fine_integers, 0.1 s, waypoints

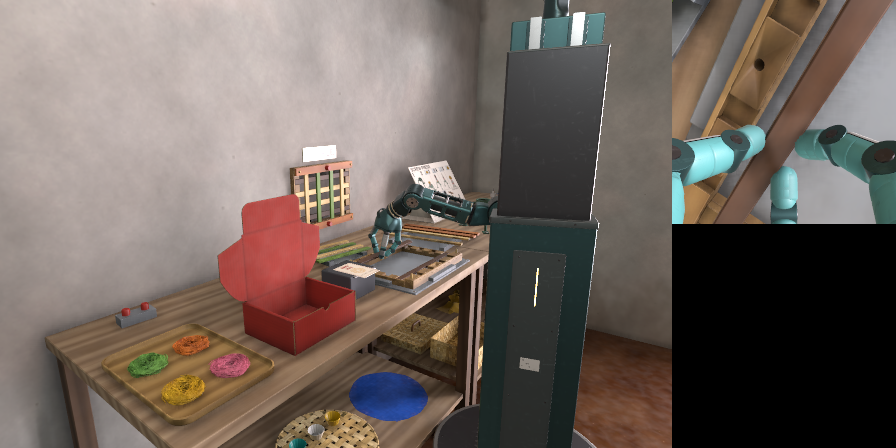R 75 473 52, 9 23 -97, -28 -93 -24, 22, tips 0 -23 152, 15 9 151, -16 9 151. Base. Camera -1279 55 492, 89 39 -23, 39 -92 -3
7492,47333,5188,-28682,4301,-740,2221,0,-2304,15218,1487,859,15084,-1559,900,15053,0,0,0

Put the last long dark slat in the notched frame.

7695,47255,4294,-28654,4263,-1020,765,0,-1294,14818,1367,147,14886,-1420,278,14903,-45,0,-1
